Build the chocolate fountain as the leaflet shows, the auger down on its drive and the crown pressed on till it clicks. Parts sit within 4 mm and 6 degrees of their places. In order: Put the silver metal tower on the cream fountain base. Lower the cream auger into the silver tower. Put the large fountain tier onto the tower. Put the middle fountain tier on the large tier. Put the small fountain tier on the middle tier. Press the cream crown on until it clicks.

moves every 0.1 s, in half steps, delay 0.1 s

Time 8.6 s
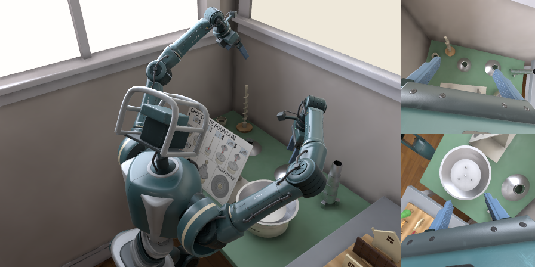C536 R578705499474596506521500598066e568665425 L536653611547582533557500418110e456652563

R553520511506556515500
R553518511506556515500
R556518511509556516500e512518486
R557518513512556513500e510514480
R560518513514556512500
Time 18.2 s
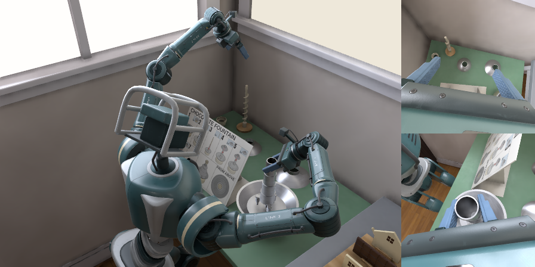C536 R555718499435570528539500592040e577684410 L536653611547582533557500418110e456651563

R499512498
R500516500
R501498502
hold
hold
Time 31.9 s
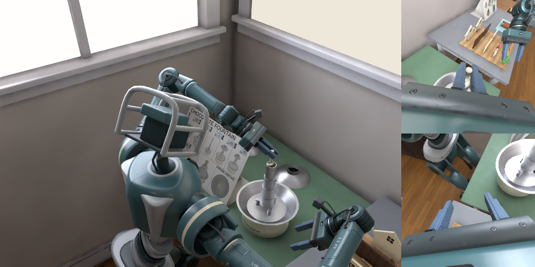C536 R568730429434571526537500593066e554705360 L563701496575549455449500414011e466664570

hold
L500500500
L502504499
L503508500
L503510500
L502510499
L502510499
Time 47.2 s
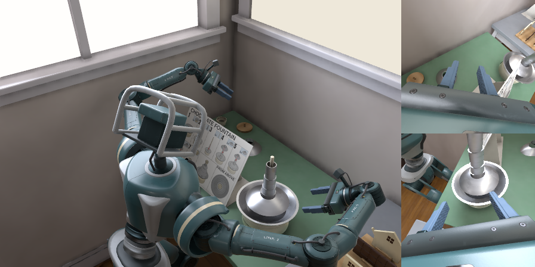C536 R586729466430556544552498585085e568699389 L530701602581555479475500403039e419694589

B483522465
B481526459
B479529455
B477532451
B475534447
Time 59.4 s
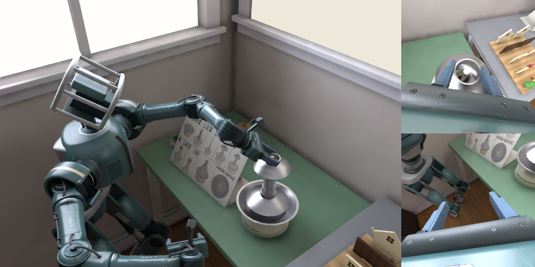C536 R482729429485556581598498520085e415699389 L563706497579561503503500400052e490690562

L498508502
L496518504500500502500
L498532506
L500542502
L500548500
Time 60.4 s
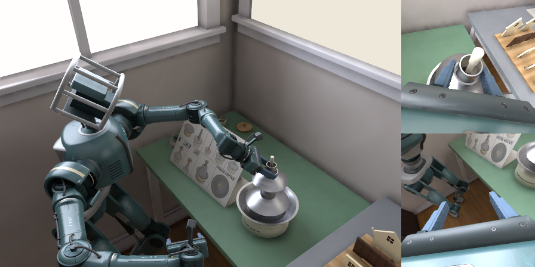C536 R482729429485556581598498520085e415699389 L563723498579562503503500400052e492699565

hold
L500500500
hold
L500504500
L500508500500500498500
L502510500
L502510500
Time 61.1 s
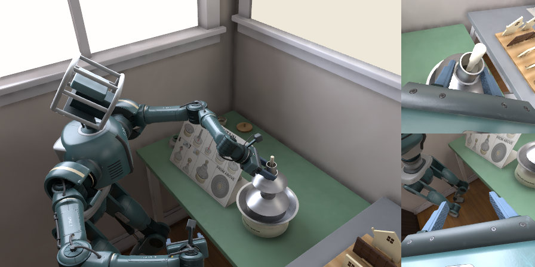C536 R482729429485556581598498520085e415699389 L563725498579561503503500400052e492700566

L500510500
L500510500
hold
hold
hold
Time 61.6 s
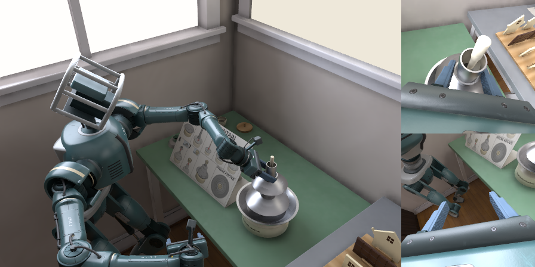C536 R482729429485556581598498520085e415699389 L563727497579561503503500400052e492701566

L498514502
L498530502
L498538500
L498536500
L500528500
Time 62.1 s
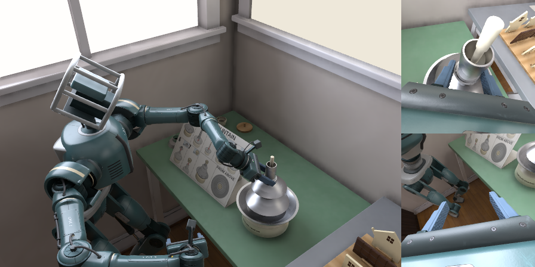C536 R482729429485556581598498520085e415699389 L563733498579561503503500400052e493704566

L500522500
hold
hold
hold
L500502502502500500527
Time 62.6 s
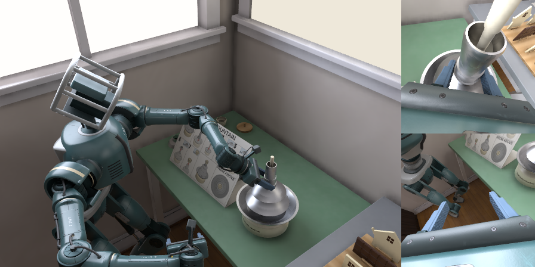C536 R482729429485556581598498520085e415699389 L563737498579561503503500400052e493706566

hold
L500500500
hold
hold
hold
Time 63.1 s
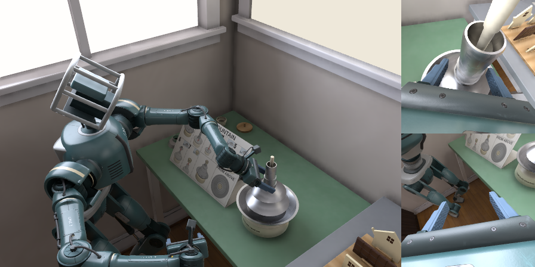C536 R482729429485556581598498520085e415699389 L563737498579561503503501400079e493706566

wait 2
L496498500
L474486500
L452474502
L433462507500502502500
L426456519500504504500
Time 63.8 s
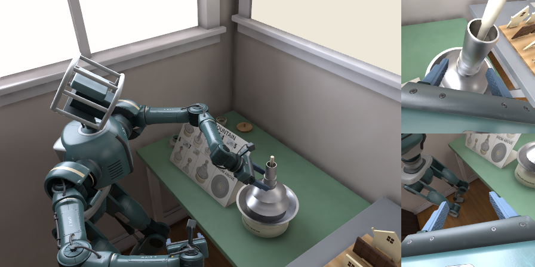C536 R482729429485556581598498520085e415699389 L553732498579561502503501400079e493703570

L429452543499508508500e495466564
L435452565501512514500e492470582
L438450582501516516500e485478595
L439450588501518518500e477482601
L441450592503520518500e466480604
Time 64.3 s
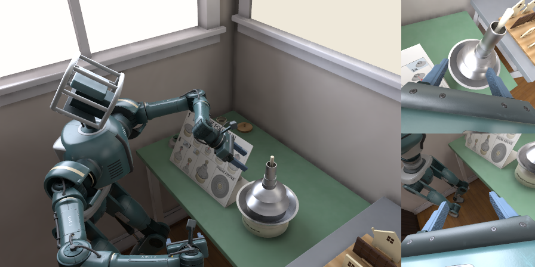C536 R482729429485556581598498520085e415699389 L535718515571570493490500400079e489696592

L441448596505520518500
L441448596505520520500
L443450592505520518500
L452460577503516514500
L466472554503512512500
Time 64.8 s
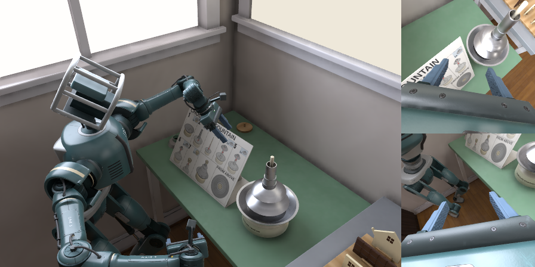C536 R482729429485556581598498520085e415699389 L520705539558580484473500404079e478693615

L484484529
L495494510
hold
hold
B501499502
B504495508
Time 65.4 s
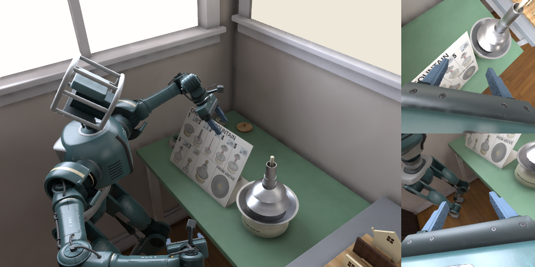C536 R482729429485556581598498520085e416699389 L518703543555582483470500404079e476693618

B509490516
B514484525
B518480533
B522476540
B525472546
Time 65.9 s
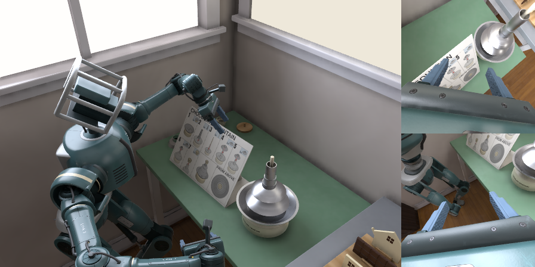C536 R496729429476556579596498530085e434699382 L521703546556582489480500402079e471693616

B528469551
B530467555
B532466557
B533466558
B533466558
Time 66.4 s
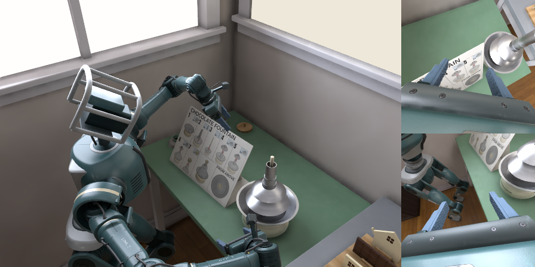C536 R526729432461556573587498549085e475699373 L525703551557582501501500400079e462693610

B531466557
B529468554
B528470550
B525473545
B521476539
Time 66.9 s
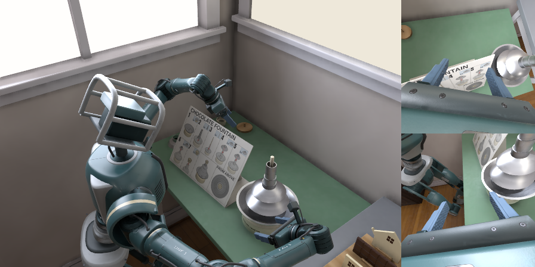C536 R553729441447556563576499565085e514699373 L528703558556582512521500402079e455693603

B517481532
B513486524
B508491516
B504495507
hold
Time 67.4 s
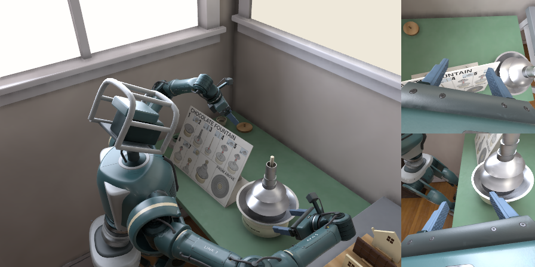C536 R563729446442556559570499571085e530699376 L529703561555582517529500404079e453693600

hold
hold
hold
hold
L478510518500500500494
L455522538500498500500
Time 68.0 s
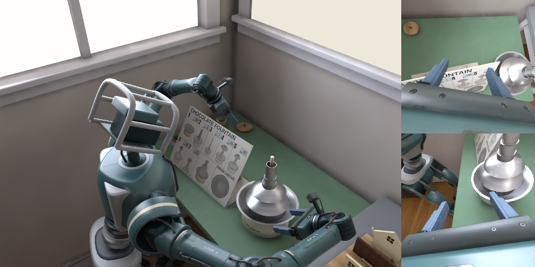C536 R563729446442556559571498571085e529699376 L529703561555582516528500404078e450694600

L433532559
L418540573500496500500
L408544578500496500500
L406544579499496502500
L407542580499494502500
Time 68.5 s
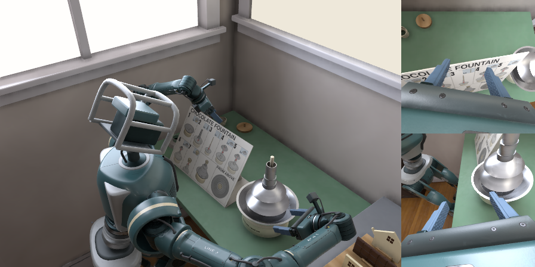C536 R563729446442556559571498571085e530699376 L508713579555582518531500405073e417703604

L409544581500492500500
L409544581500492500500e360518449
L407544580500490500500e374518437
Re500500500 L407542580500488500500e392520431
L409544581500488500500e409516429
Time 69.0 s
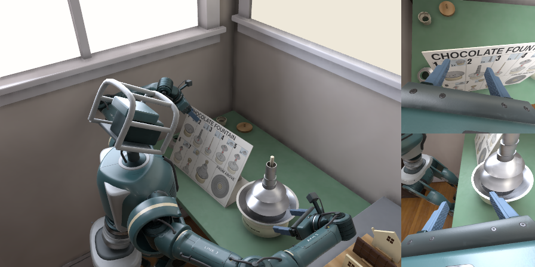C536 R563729446442556559571498571085e530699376 L483725601553582522538500408073e381708589

L412548581500486500500e425512431
L417556577500486500500e438514436
L431566565502488501500e458512450
L447574555502490501500e471510462
L463580544500492500500e480504474
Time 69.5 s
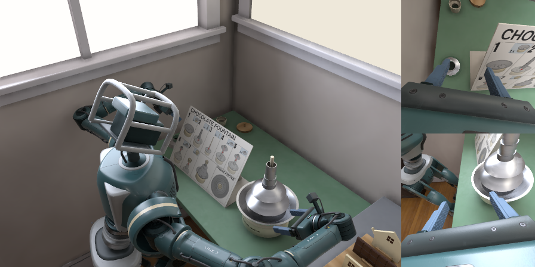C536 R563729446442556559571498571085e530699376 L461741621550582528548500412073e366712574

L473586535500494500500e490510484
L486584525500496500500
L495580516
L501570508
L503554505
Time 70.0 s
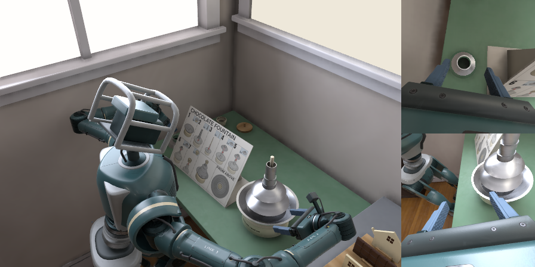C536 R563729446442556559571498571085e530699376 L456763628549582530551500414073e365713573

L503532502
Le505510504
L500500500
hold
L502502501
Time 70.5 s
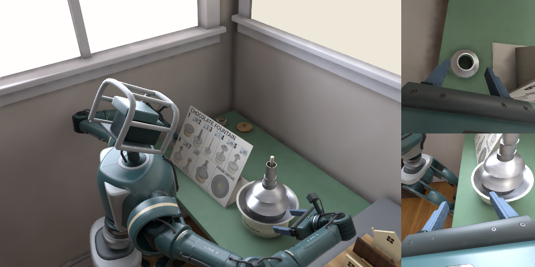C536 R563729446442556559571498571085e530699376 L456769629549582530552500414073e366714574

L506518505
L513534510
L515542514
L516542512
L514536511
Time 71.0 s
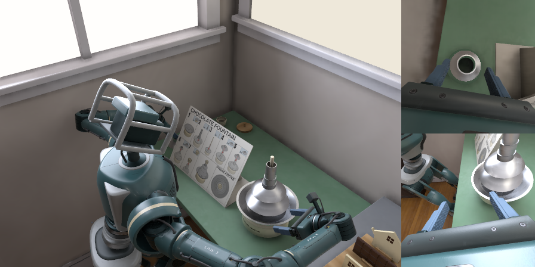C536 R563729446442556559571498571085e530699376 L459776631549582530551500414073e369714578

L514530508
L509518505
hold
hold
L500498500500498500460
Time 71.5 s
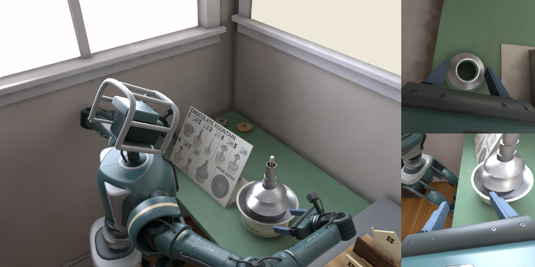C536 R563729446442556559571498571085e530699376 L461782632549582530551500414073e372714581

L500500500500498500460
L500500500500500500460
L500500500500502500460
L500500500500500500460
L500500500500500500490
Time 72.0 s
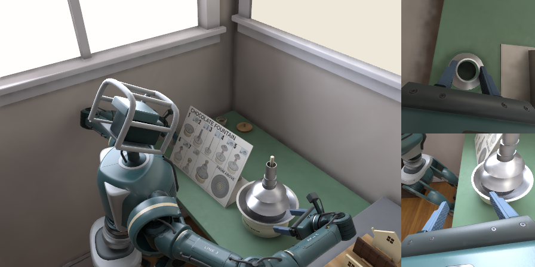C536 R563729446442556559571498571085e530699376 L461782632549582530552500414046e372714581

L500496500500500500490
L498472499500500500490e493502492
L497446498e488504486
L489424491500502500500e482502478
L480412487500504500500
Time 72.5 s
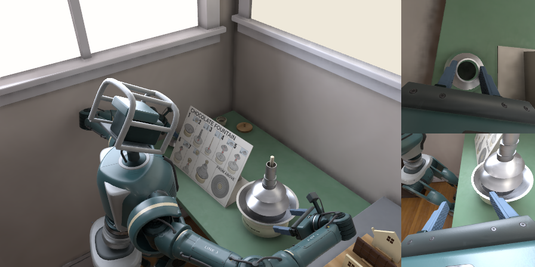C536 R563729446442556559571498571085e530699376 L461774632549582530552500414045e369714578

L473406479500506500500
L471404475500508500500e475496467
L473402469500508500500e478498470
L480402464500508500500e486498479
L489402459500510500500e493498489
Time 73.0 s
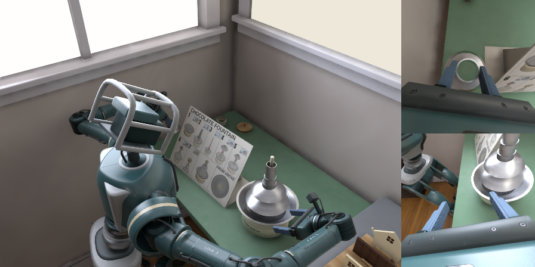C536 R563729446442556559571498571085e530699376 L454748625551582527547500412045e363713570

L499404453500512500500e500494500
L512408446500514500500e507492513
L524412440500514500500e517488526
L538418436499514502500e528488542
L549424431498516499500
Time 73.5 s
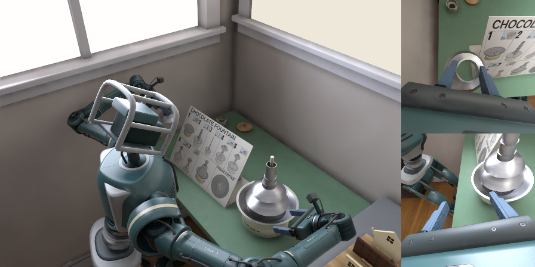C536 R563729446442556559571498571085e530699376 L456722611553582521536501407045e366710574

L559436427498516499500
L566442425500516500500
L571448426500518500500
L572452424498518499500
L573456423500518500500
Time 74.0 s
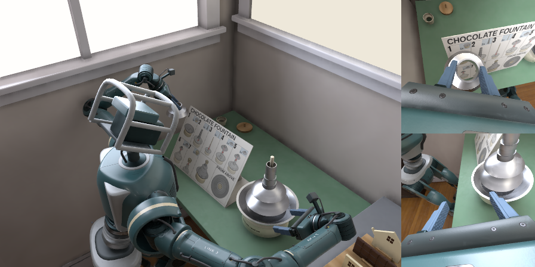C536 R563729446442556559571498571085e530699376 L473705591556582512521500402045e385704592

L574460421500518500500
L577466421498518499500
L578470419498518499500e654486534
L577474418501518498500
L577476415501518498500
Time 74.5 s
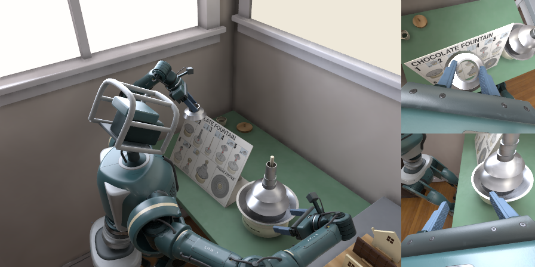C536 R563729446442556559571498571085e530699376 L494696569557582502505500400045e426701605

L579482415500518500500
L579486415500520500500e603464479
L579490415498520499500e589462471
L578488416500518497500e590472466
L578490416500518497500e592476457
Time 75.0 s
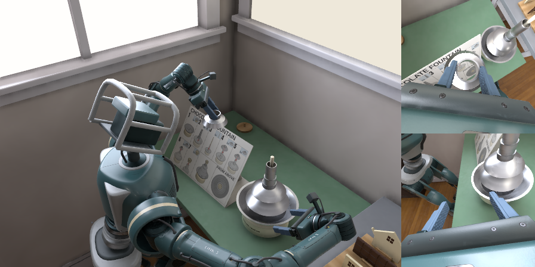C536 R563729446442556559571498571085e530699376 L516692546557582493487500401045e456693598

L579490415498520499500
L578490414498520499500
L579490415500520500500
L578490416501518498500
L577492418500518497500
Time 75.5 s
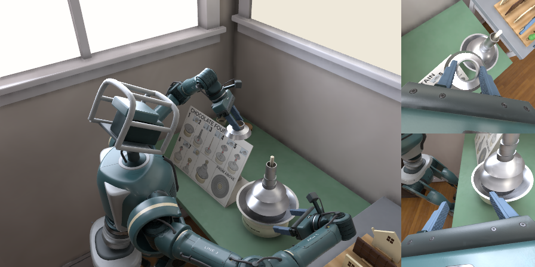C536 R563729446442556559571498571085e530699376 L537689523554582483470500405045e479687583

L574500421498518499500
L572508424498518499500
L565524434498516499500
L554540443498512499500
L540554458498510499500
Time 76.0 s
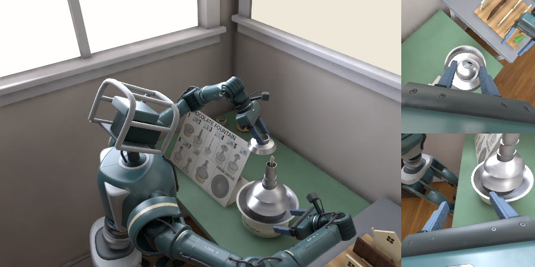C536 R563729446442556559571498571085e530699376 L556692502551582475456500410045e492688567

L529560472500508497500
L515558487
L505550494
L501530498
hold
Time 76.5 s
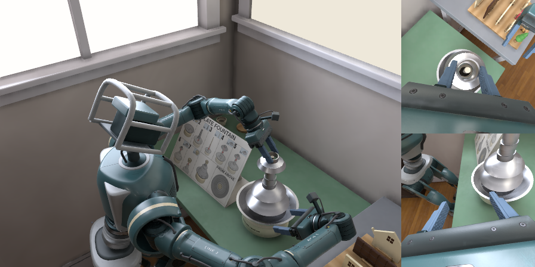C536 R563729446442556559571498571085e530699376 L561707496551582473452500412045e494695566

hold
hold
L500502500499500502500
L502506501
L502510501
L500510503
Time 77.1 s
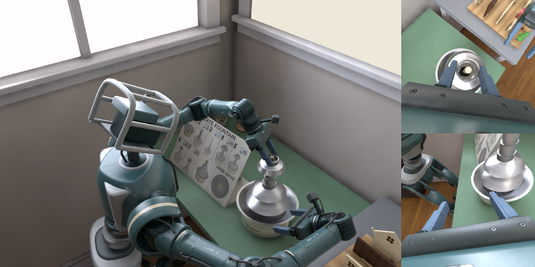C536 R563729446442556559571498571085e530699376 L562708497550582472452499412045e494696567

L499510502499500502500
L500510500
L500510500
L500510500
L500510500
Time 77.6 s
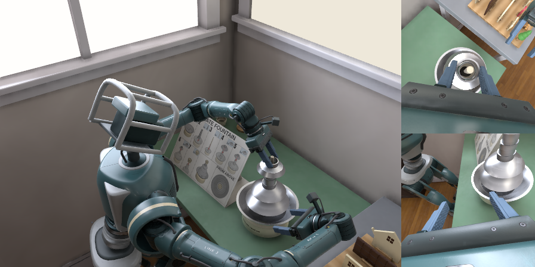C536 R563729446442556559571498571085e530699376 L562711497550582472452499412045e494698567

hold
hold
hold
L498516499
L498536499
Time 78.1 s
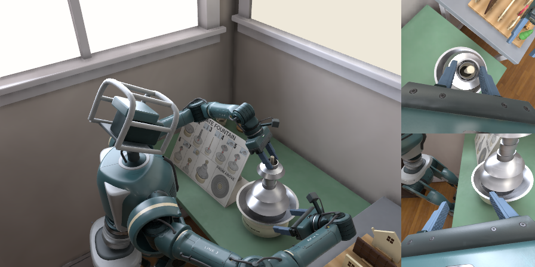C536 R563729446442556559571498571085e530699376 L562713497550582472452499412045e494699568

L500546500500500497500
L500544500
L500538500
L498528499
L498516499
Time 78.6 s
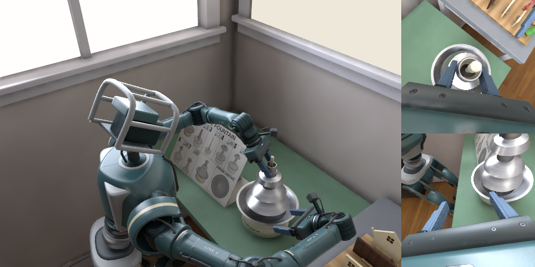C536 R563729446442556559571498571085e530699376 L562724497551581472452499412045e493705570

hold
L500500500
hold
L500500500500500500539
hold
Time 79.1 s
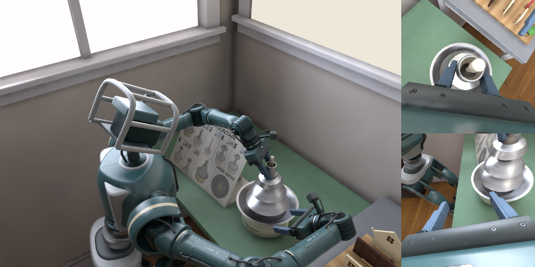C536 R563729446442556559571498571085e530699376 L561725497551581472452499412050e493705570

hold
hold
hold
hold
hold
